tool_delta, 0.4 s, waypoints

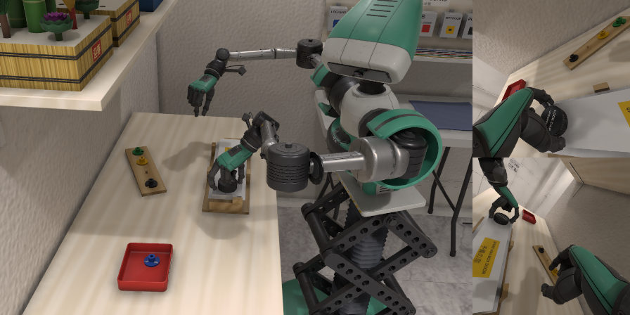R -96 698 1480, -16 95 -26, -48 -31 -82, 17, tips 15 24 124, 15 70 125, 6 43 74, -10 40 66, -21 39 60. L 6 786 1176, -1 100 1, 93 1 36, 69, tips 15 -5 125, 24 -89 125, 6 -89 126, -10 -40 66, -21 -39 60. Base. Camera 864, 2 51 86, 100 -4 0

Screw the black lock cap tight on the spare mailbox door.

R500500500t500500500i500500500m500500500r500500500l500500500 L500501500500499423491t500496500i500505500m500505500r500500500l500500500 B500500500
